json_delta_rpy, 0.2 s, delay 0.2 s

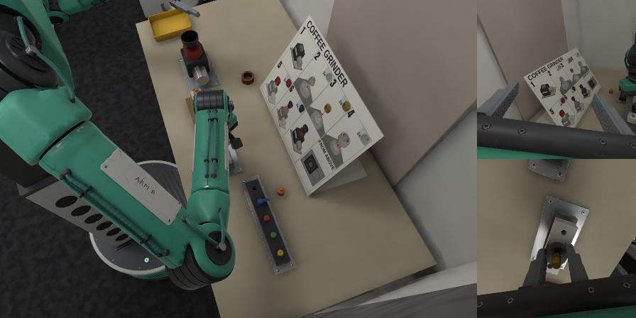R 376 -232 73, 1 0 -100, -95 -31 -1, 29. L 525 72 326, 44 -90 -7, -85 -39 -36, 110. Base. Camera 231 -695 944, 17 41 -90, 87 -50 -6

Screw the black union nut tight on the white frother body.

{"right": {"position": {"x": 0.0, "y": 0.2, "z": -0.4}, "rotation": {"roll": -0.2, "pitch": 0.3, "yaw": -25.5}, "grip": 0.01}}
